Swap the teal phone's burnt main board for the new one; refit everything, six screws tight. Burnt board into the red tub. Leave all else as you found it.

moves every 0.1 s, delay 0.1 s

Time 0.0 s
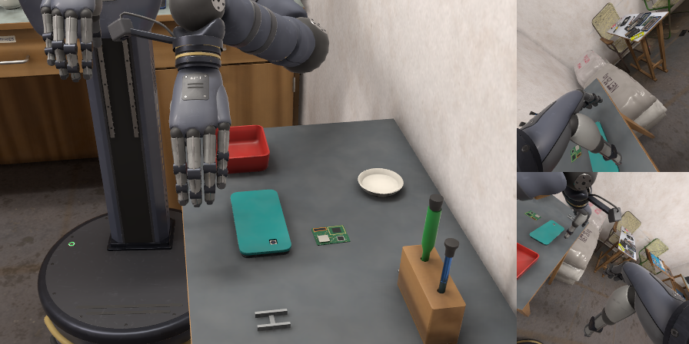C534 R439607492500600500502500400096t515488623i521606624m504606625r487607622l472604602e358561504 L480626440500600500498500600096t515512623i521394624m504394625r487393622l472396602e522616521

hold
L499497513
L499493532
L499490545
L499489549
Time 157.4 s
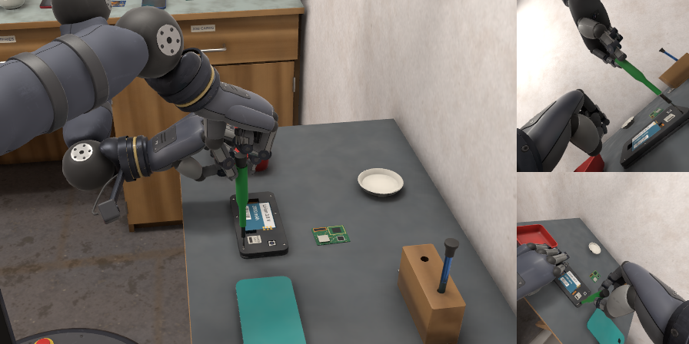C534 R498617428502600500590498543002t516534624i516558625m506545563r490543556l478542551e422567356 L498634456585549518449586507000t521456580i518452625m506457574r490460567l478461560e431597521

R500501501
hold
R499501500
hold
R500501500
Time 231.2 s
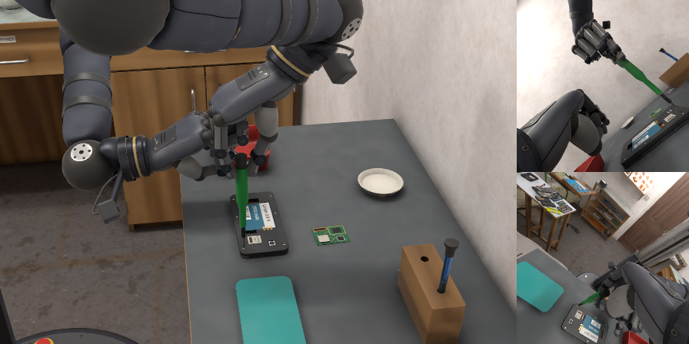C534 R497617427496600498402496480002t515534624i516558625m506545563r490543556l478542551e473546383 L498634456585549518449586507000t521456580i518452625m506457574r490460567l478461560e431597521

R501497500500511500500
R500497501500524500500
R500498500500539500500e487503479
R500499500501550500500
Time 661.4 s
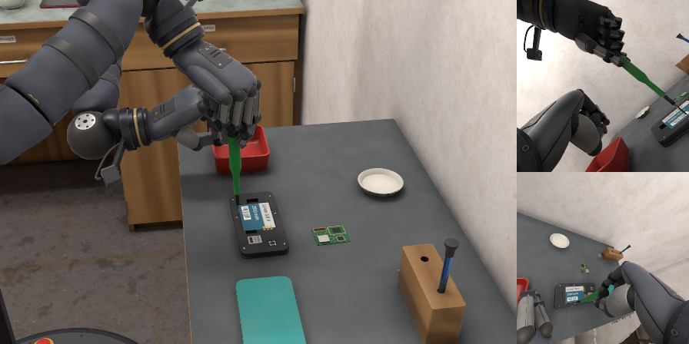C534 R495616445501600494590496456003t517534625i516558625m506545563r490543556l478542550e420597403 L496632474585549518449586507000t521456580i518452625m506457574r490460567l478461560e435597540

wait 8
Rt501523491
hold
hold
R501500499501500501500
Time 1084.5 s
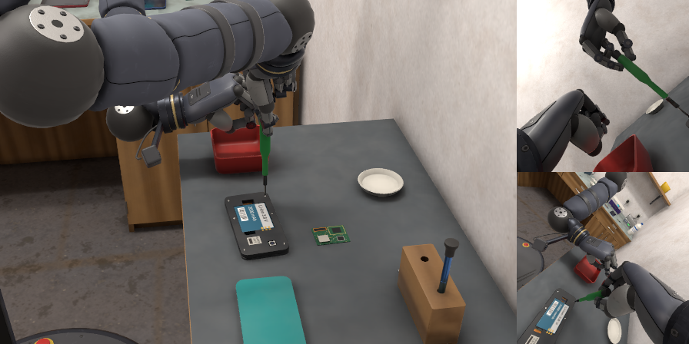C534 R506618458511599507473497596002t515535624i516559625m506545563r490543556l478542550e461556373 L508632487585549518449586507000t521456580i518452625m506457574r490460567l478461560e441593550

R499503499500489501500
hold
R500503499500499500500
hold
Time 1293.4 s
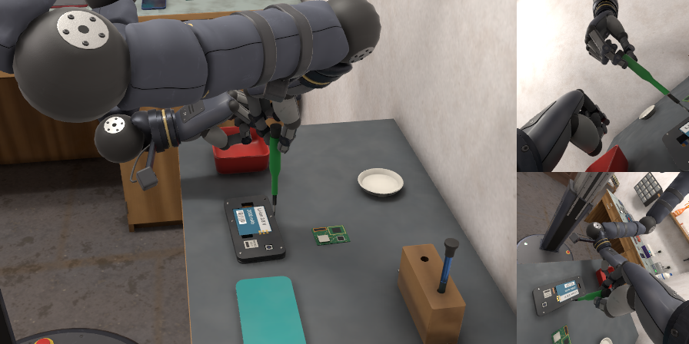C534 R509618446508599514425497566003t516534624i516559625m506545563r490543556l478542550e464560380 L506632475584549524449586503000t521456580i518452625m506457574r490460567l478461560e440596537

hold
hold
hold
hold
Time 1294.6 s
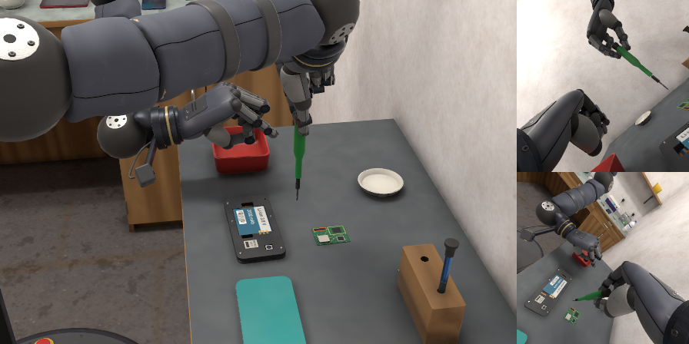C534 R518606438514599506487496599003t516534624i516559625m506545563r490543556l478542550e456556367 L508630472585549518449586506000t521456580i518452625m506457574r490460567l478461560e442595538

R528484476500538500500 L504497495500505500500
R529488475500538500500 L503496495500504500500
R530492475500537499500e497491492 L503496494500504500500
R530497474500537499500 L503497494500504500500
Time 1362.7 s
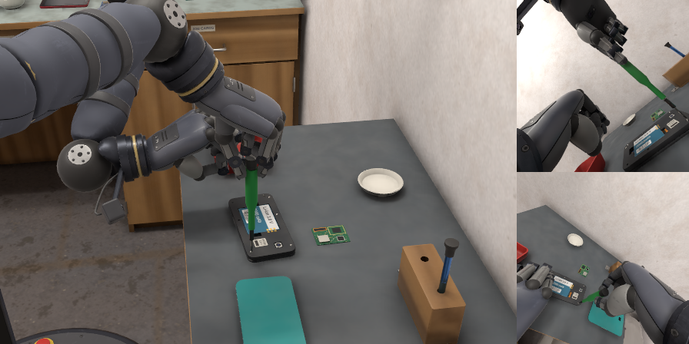C534 R500616425499600501600501509002t515536624i516560625m507545562r490542556l478542551e436555353 L498632453581554525445583499000t521456580i518454624m506457574r490460566l478461559e455585509

hold
hold
R499500501
hold
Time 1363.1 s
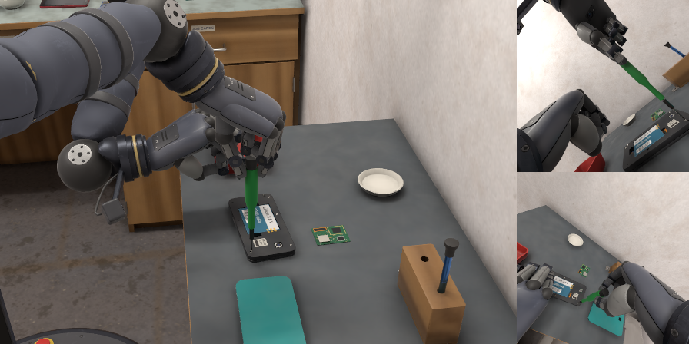C534 R500616426499600501600501509002t515536624i516560625m507545562r490542556l478542551e436555353 L498632453581554525445583499000t521456580i518454624m506457574r490460566l478461559e455585509

hold
hold
R499500500
hold
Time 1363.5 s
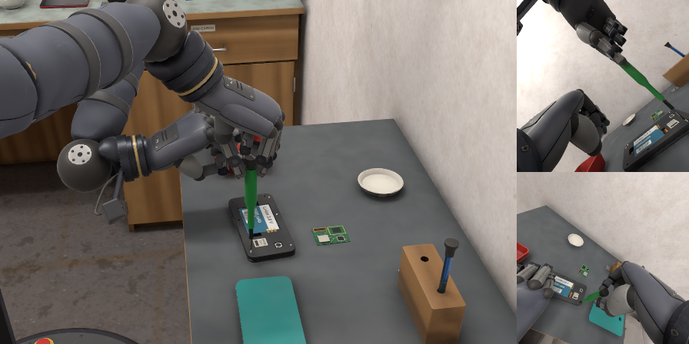C534 R500616426499600501600501509002t515536624i516560625m507545562r490542556l478542551e436555353 L498632453581554525445583499000t521456580i518454624m506457574r490460566l478461559e455585509

hold
hold
R500501500
Re502497499
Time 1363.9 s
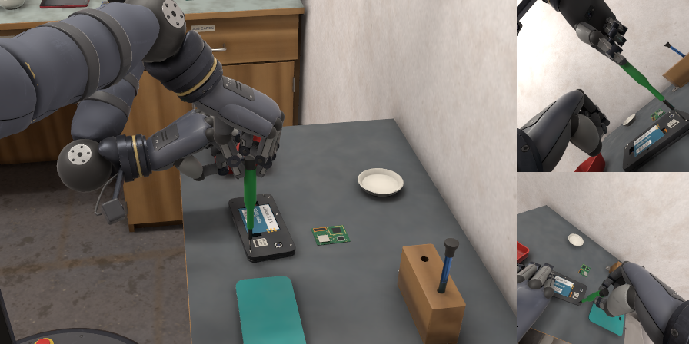C534 R500616426499600501600501509002t515536624i516560625m507545562r490542556l478542551e436555353 L498632453581554525445583499000t521456580i518454624m506457574r490460566l478461559e455585509

hold
R500499500
hold
L499500505
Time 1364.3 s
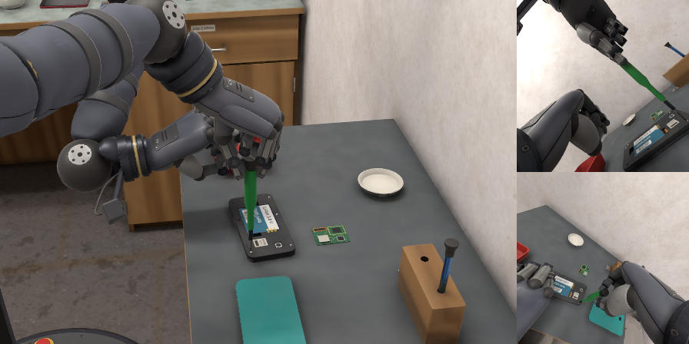C534 R500616426499600501600501509002t515536624i516560625m507545562r490542556l478542551e437555353 L498632453581554525445583499000t521456580i518454624m506457574r490460566l478461559e455585509

R499499502 L496500516e499506518
R498499504 L494500525e497509528
R497498506 L493500528e496509531
R497496510 L493500528e495508530
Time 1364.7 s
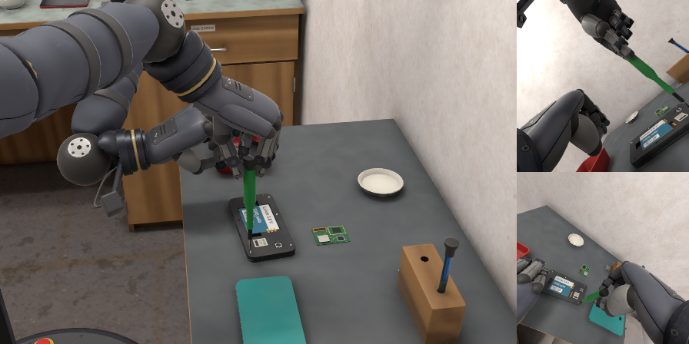C534 R500616426499600501600501509002t515536624i516560625m507545562r490542556l478542551e437555353 L497632459581554525445583499000t521456580i518454624m506457574r490460566l478461559e455587516

R496492517 L492500528e494507530
R499492525 L494500522e495505523
R504495531 L497500511e497503511
R507500531 L500500503
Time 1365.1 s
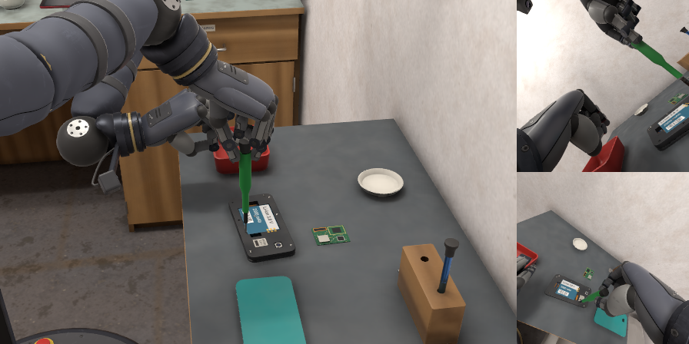C534 R499613435499600501600501509002t515536624i516560625m507545562r490542556l478542551e443559359 L493632471581554525445583499000t521456580i518454624m506457574r490460566l478461559e453590529

R507504526
R505505517
hold
hold
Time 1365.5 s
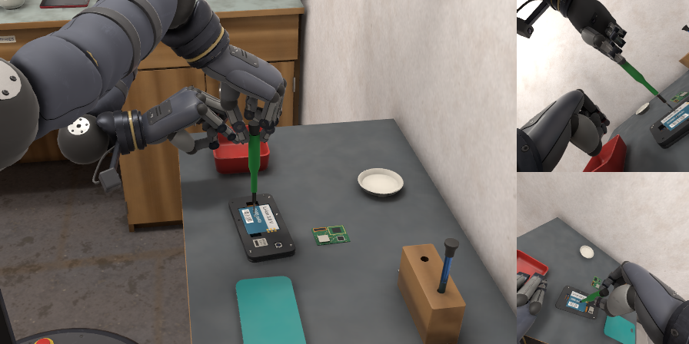C534 R502614444499600500600501509002t515536624i516560625m507545562r490542556l478542551e448563365 L494632471581554525445583499000t521456580i518454624m506457574r490460566l478461559e453590529

R499500500
hold
R501501500
R501502498
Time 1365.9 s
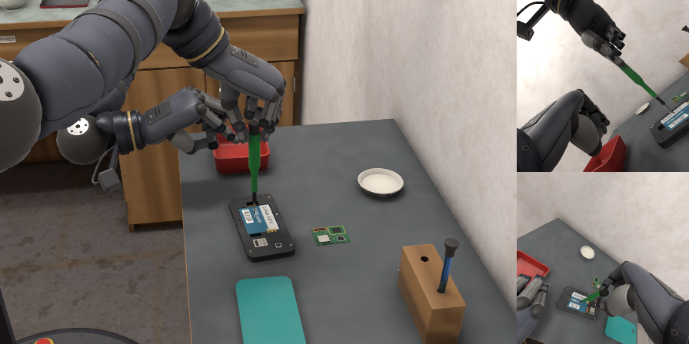C534 R501614445499600501600501509002t515536624i516560625m507545562r490542556l478542551e448563366 L494632471581554525445583499000t521456580i518454624m506457574r490460566l478461559e453590529

R501503498
R500503499
R500502500
R500501500
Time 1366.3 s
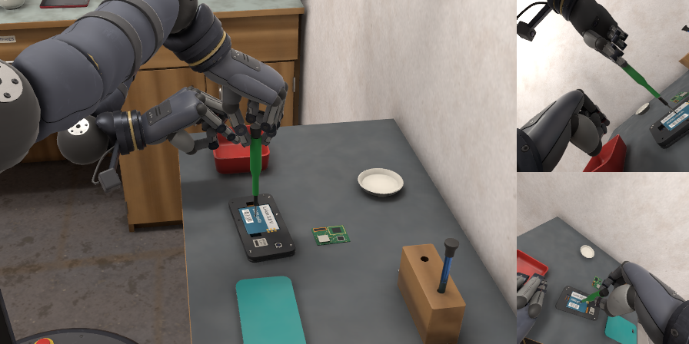C534 R502616444499600501600501509002t515536624i516560625m507545562r490542556l478542551e448564366 L494632471581554525445583499000t521456580i518454624m506457574r490460566l478461559e453590529

hold
hold
hold
hold
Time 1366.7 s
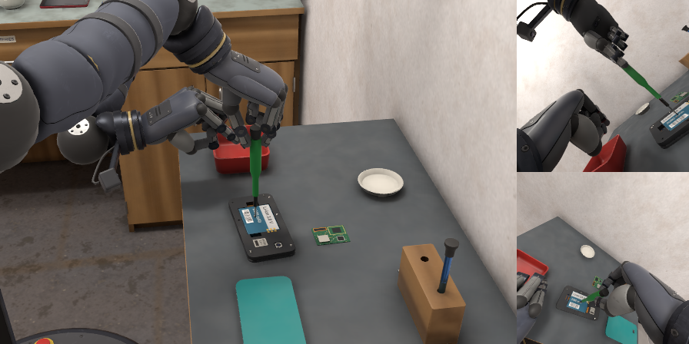C534 R502616444499600501600501509002t515536624i516560625m507545562r490542556l478542551e448564366 L494632471581554525445583499000t521456580i518454624m506457574r490460566l478461559e453590529

hold
hold
hold
hold
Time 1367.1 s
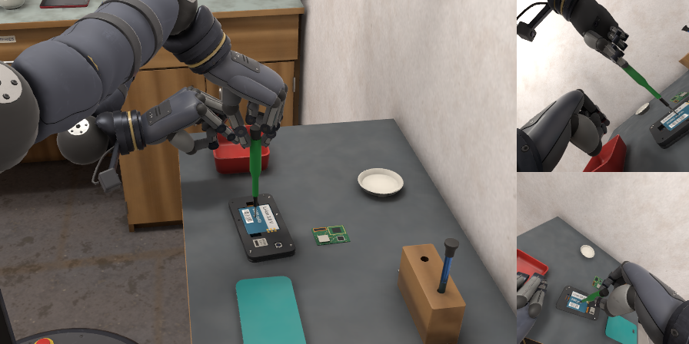C534 R502616444499600501600501509002t515536624i516560625m507545562r490542556l478542551e448564366 L494632471581554525445583499000t521456580i518454624m506457574r490460566l478461559e453590529

hold
hold
hold
Rt503521492i503481493l500500499
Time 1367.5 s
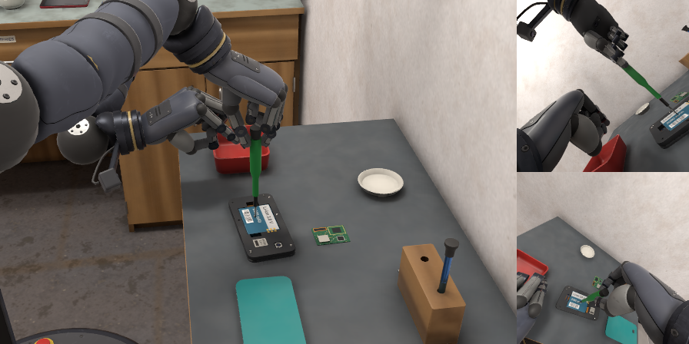C534 R502616444499600501600501509002t515536624i516560625m507545562r490542556l478542551e448564366 L494632471581554525445583499000t521456580i518454624m506457574r490460566l478461559e453590529

hold
hold
R500500501
hold
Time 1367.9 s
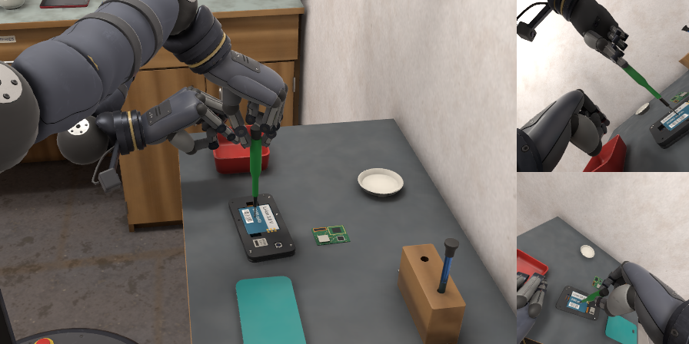C534 R502616444499600501600501509002t515536624i515561625m507545562r490543556l478542551e448564366 L494632471581554525445583499000t521456580i518454624m506457574r490460566l478461559e453590529

R500500501
hold
hold
hold
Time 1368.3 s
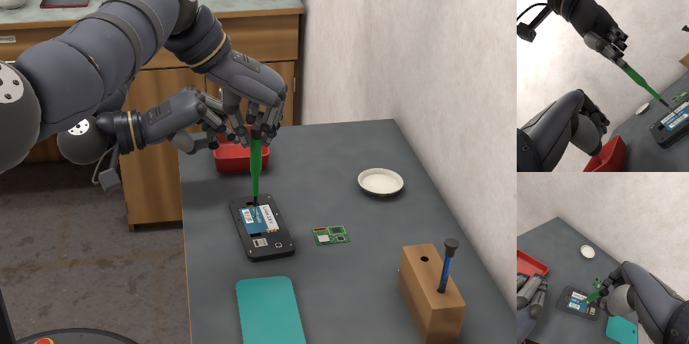C534 R502616444499600501600501509002t515536624i515561625m507545562r490543556l478542551e448564366 L494632471581554525445583499000t521456580i518454624m506457574r490460566l478461559e453590529

hold
R500498500
R500497500
R499497500
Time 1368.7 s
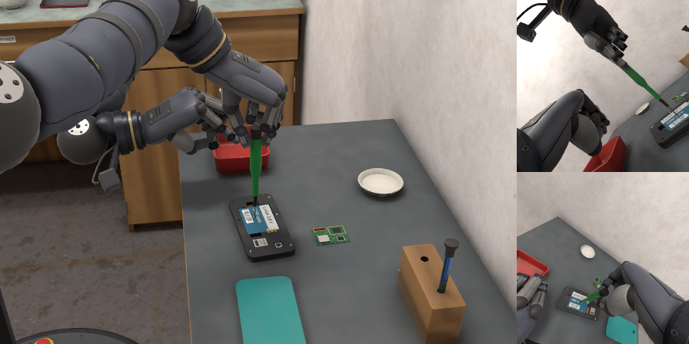C534 R502616444499600501600501509002t515536624i515561625m507545562r490543556l478542551e448564366 L494632471581554525445583499000t521456580i518454624m506457574r490460566l478461559e453590529

R498497500
R496497499
R494498499
R492499498
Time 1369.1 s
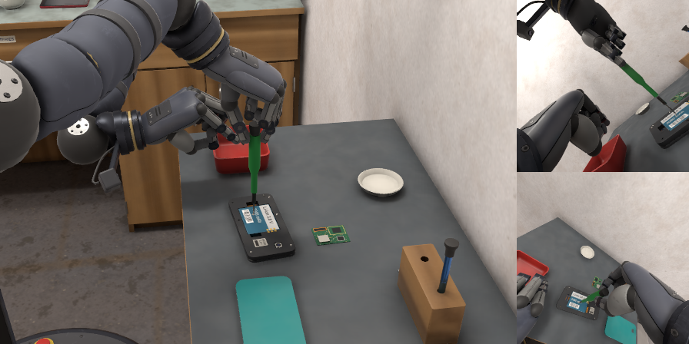C534 R501614444499600501600501509002t515536624i515561625m507545562r490543556l478542551e447563365 L494632471581554525445583499000t521456580i518454624m506457574r490460566l478461559e453590529

R492500498
R492500498
R492501498
R493501498
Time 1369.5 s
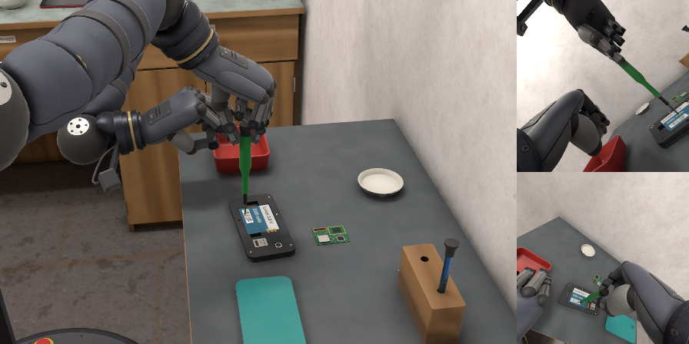C534 R498614443499600501600501509002t515536624i515561625m507545562r490543556l478542551e446564364 L494632471581554525445583499000t521456580i518454624m506457574r490460566l478461559e453590529

hold
hold
R500500501
hold
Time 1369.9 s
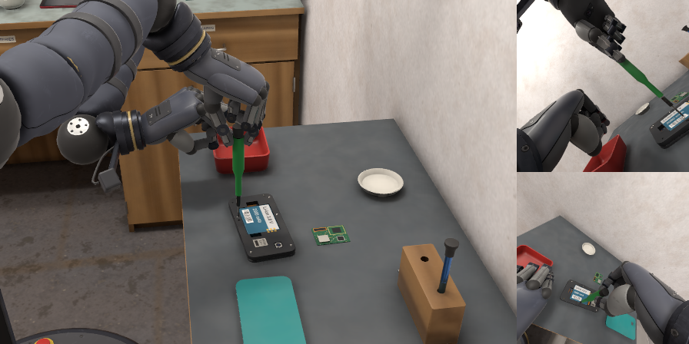C534 R496615443499600501600501509002t515536624i515561625m507545562r490543556l478542551e445564363 L494632471581554525445583499000t521456580i518454624m506457574r490460566l478461559e453590529

hold
hold
R501500499
R502501498
R502502498
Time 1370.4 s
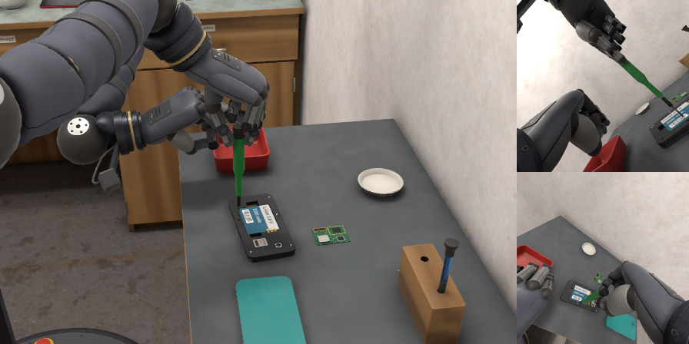C534 R496615443499600501600501509002t515536624i515561625m507545562r490543556l478542551e445564363 L494632471581554525445583499000t521456580i518454624m506457574r490460566l478461559e453590529

R501502499
hold
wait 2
R500501500
hold
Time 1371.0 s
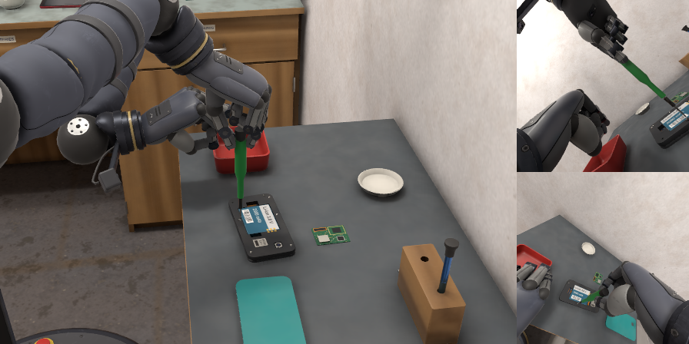C534 R497615442499600501600501509002t515536624i515561625m507545562r490543556l478542551e444564363 L494632471581554525445583499000t521456580i518454624m506457574r490460566l478461559e453590529

R500501500
hold
hold
hold
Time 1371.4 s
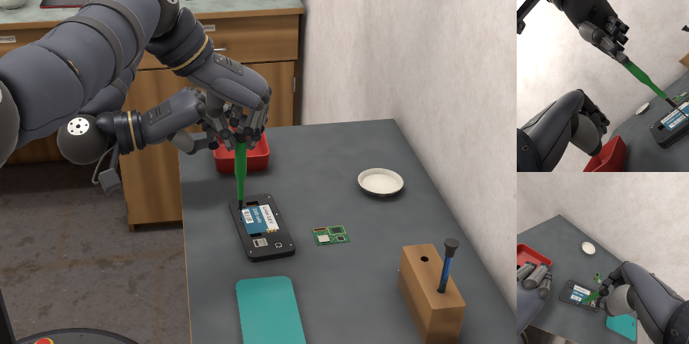C534 R497616442499600501600501509002t515536624i515561625m507545562r490543556l478542551e444564363 L494632471581554525445583499000t521456580i518454624m506457574r490460566l478461559e453590529

hold
hold
hold
hold
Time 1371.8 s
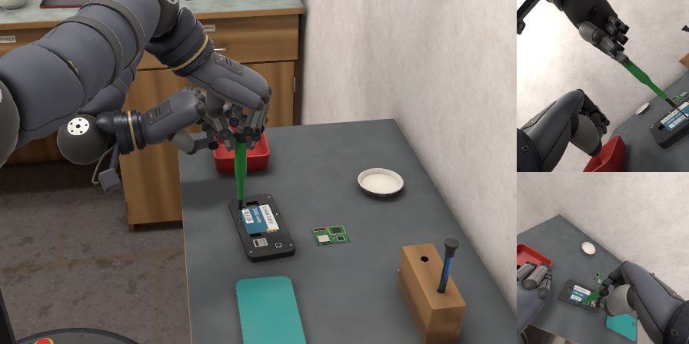C534 R497616442499600501600501509002t515536624i515561625m507545562r490543556l478542551e444564363 L494632471581554525445583499000t521456580i518454624m506457574r490460566l478461559e453590529

hold
hold
hold
hold
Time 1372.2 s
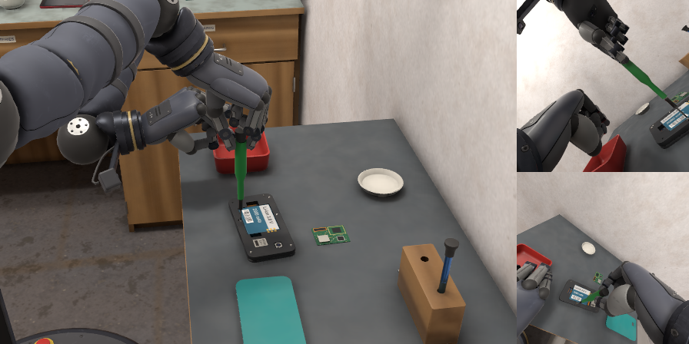C534 R497616442499600501600501509002t515536624i515561625m507545562r490543556l478542551e444564363 L494632471581554525445583499000t521456580i518454624m506457574r490460566l478461559e453590529

R499500500
R499500501
R499500501
R499500501
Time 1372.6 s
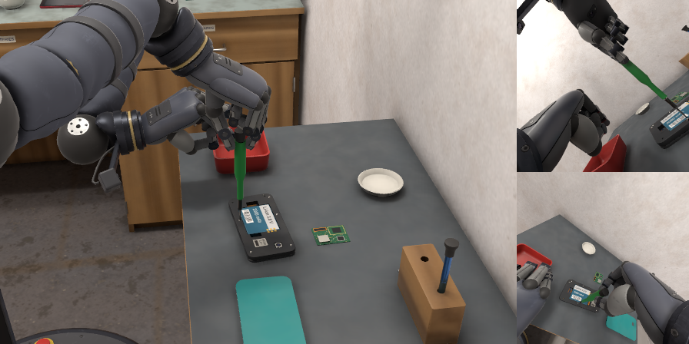C534 R496616442499600501600501509002t515536624i515561625m507545562r490543556l478542551e444564363 L494632471581554525445583499000t521456580i518454624m506457574r490460566l478461559e453590529

R499500501
R499499501
hold
hold
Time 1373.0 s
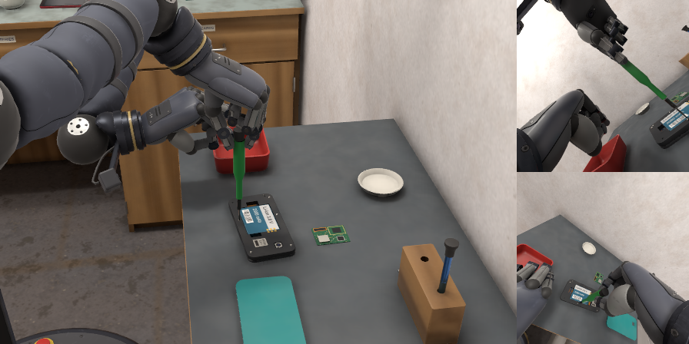C534 R496616443499600501600501509002t515536624i515561625m507545562r490543556l478542551e444564363 L494632471581554525445583499000t521456580i518454624m506457574r490460566l478461559e453590529

hold
hold
hold
hold
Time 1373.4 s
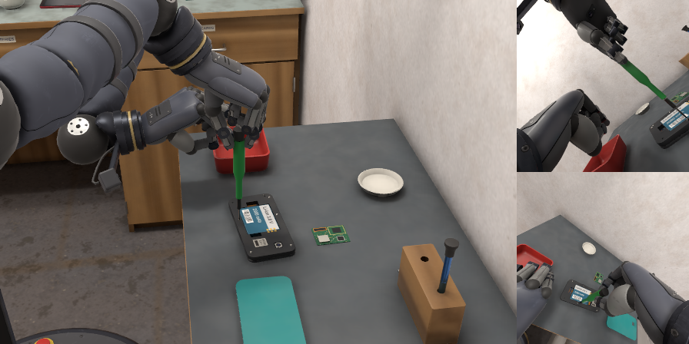C534 R496616443499600501600501509002t515536624i515561625m507545562r490543556l478542551e444564363 L494632471581554525445583499000t521456580i518454624m506457574r490460566l478461559e453590529

hold
hold
hold
hold
R500499501
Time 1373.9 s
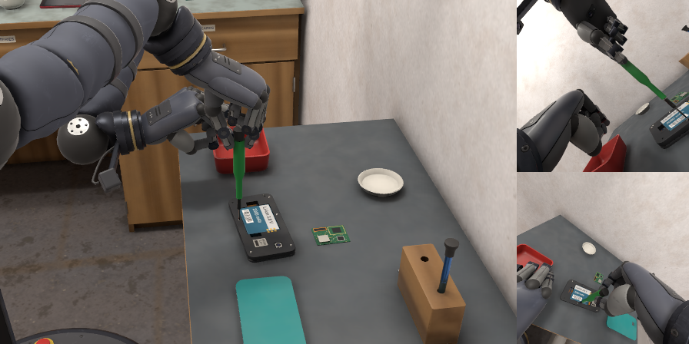C534 R496616443499600501600501509002t515536624i515561625m507545562r490543556l478542551e444564363 L494632471581554525445583499000t521456580i518454624m506457574r490460566l478461559e453590529

hold
R499499501
hold
hold
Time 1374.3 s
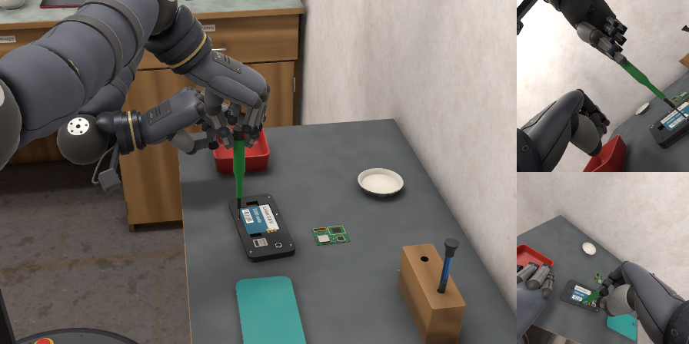C534 R496616443499600501600501509002t515536624i515561625m507545562r490543556l478542551e445564364 L494632471581554525445583499000t521456580i518454624m506457574r490460566l478461559e453590529

hold
hold
R501500500
Re502497499
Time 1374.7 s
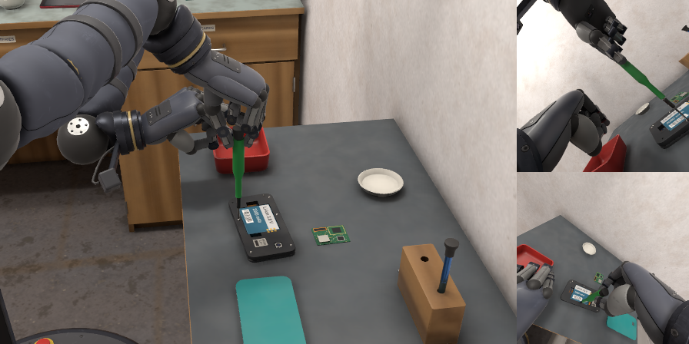C534 R496616443499600501600501509002t515536624i515561625m507545562r490543556l478542551e444564364 L494632471581554525445583499000t521456580i518454624m506457574r490460566l478461559e453590529

Rt503519493i504480493r500501500
R500500499
hold
hold
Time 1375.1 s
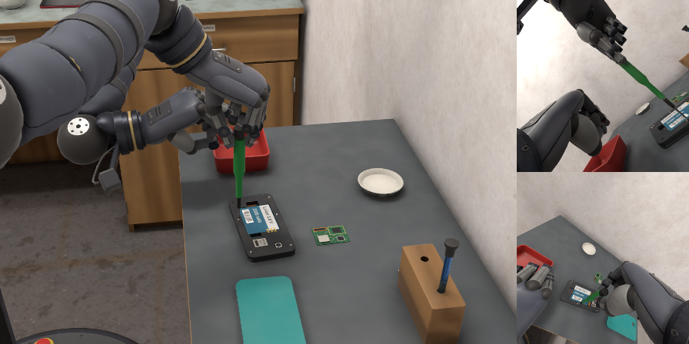C534 R496616443499600501600501509002t516536624i517560626m507545562r490543556l478542551e445563363 L494632471581554525445583499000t521456580i518454624m506457574r490460566l478461559e453590529

hold
hold
hold
hold
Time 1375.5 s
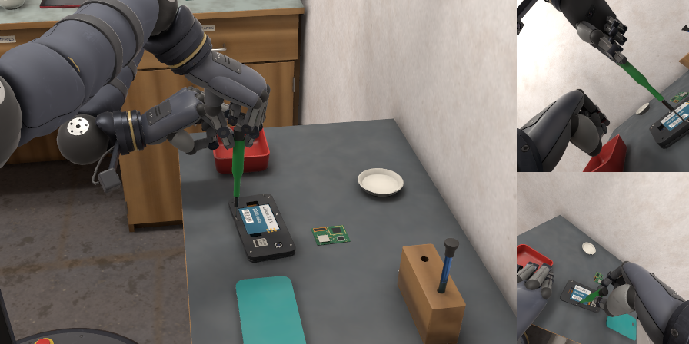C534 R496616443499600501600501509002t516536624i518560626m507545562r490543556l478542551e445563363 L494632471581554525445583499000t521456580i518454624m506457574r490460566l478461559e453590529

hold
hold
R500500500t504520493i501480492
hold
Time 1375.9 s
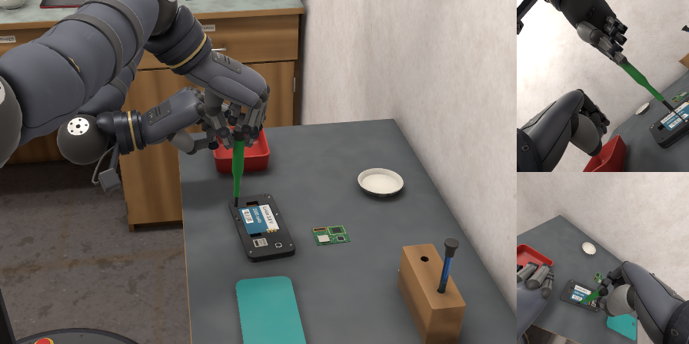C534 R496616443499600501600501509002t516536624i518560626m507545562r490543556l478542551e445563363 L494632471581554525445583499000t521456580i518454624m506457574r490460566l478461559e453590529

hold
hold
hold
hold
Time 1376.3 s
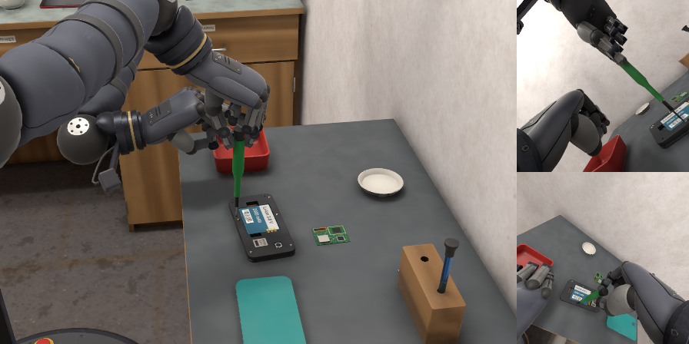C534 R496616443499600501600501509002t516536624i518560626m507545562r490543556l478542551e445563363 L494632471581554525445583499000t521456580i518454624m506457574r490460566l478461559e453590529

hold
hold
hold
hold
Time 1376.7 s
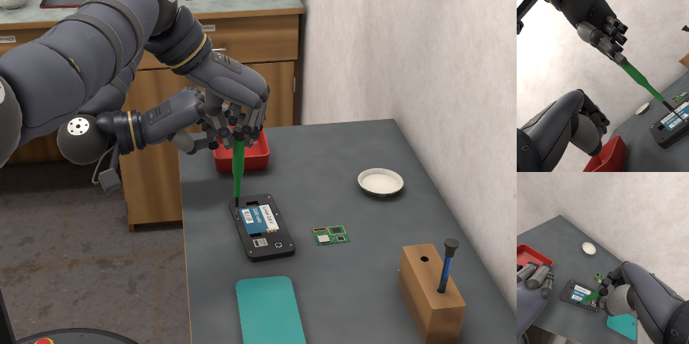C534 R496616443499600501600501509002t516536624i518560626m507545562r490543556l478542551e445563363 L494632471581554525445583499000t521456580i518454624m506457574r490460566l478461559e453590529

hold
hold
Rt505520492
hold
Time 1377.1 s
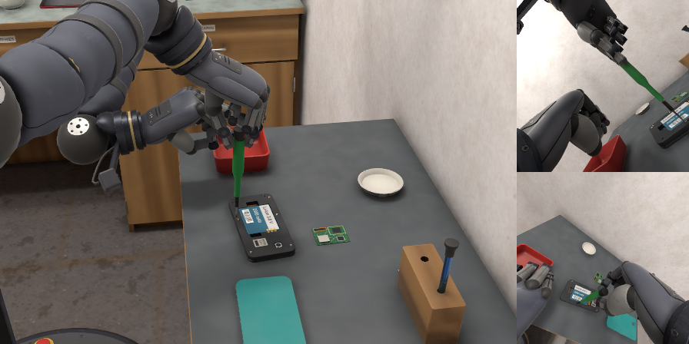C534 R496616443499600501600501509002t516536624i518560626m507545562r490543556l478542551e445563363 L494632471581554525445583499000t521456580i518454624m506457574r490460566l478461559e453590529

hold
hold
hold
hold
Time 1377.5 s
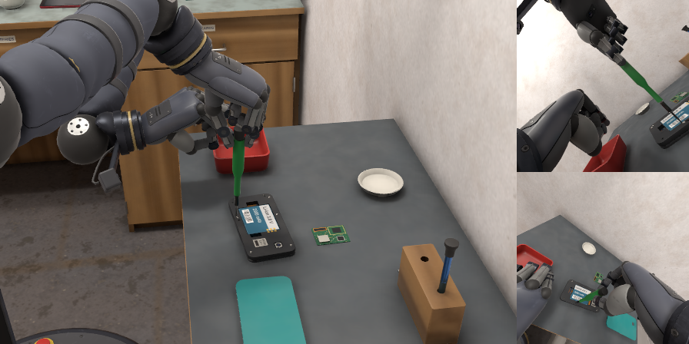C534 R496616443499600501600501509001t519536624i518560626m507545562r490543556l478542551e445563363 L494632471581554525445583499000t521456580i518454624m506457574r490460566l478461559e453590529

hold
Rt501519493
hold
hold
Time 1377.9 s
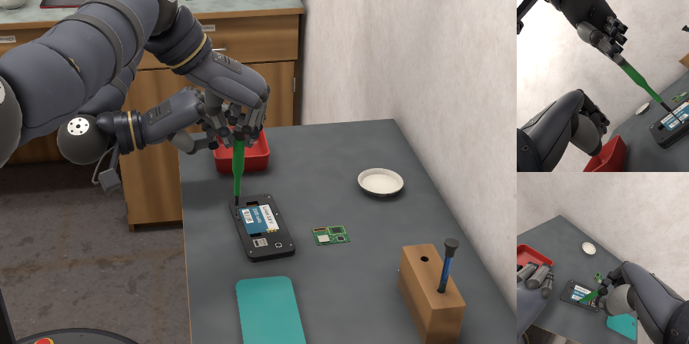C534 R496616443499600501600501509002t519536624i518560626m507545562r490543556l478542551e445563363 L494632471581554525445583499000t521456580i518454624m506457574r490460566l478461559e453590529

R501499500
R501498500
R501497499
R501497499
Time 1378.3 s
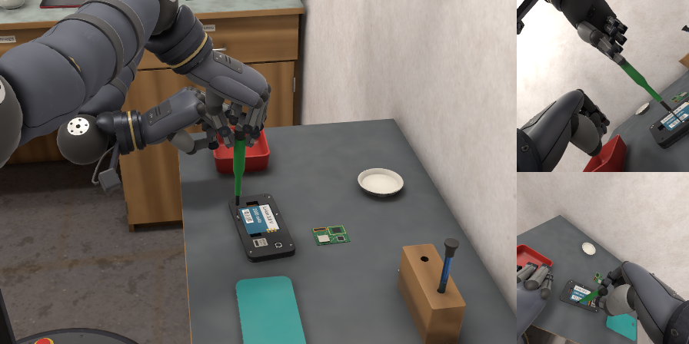C534 R496615443499600501600501509002t518536624i518560626m507545562r490543556l478542551e445563363 L494632471581554525445583499000t521456580i518454624m506457574r490460566l478461559e453590529

R501498499
R500499499
hold
hold
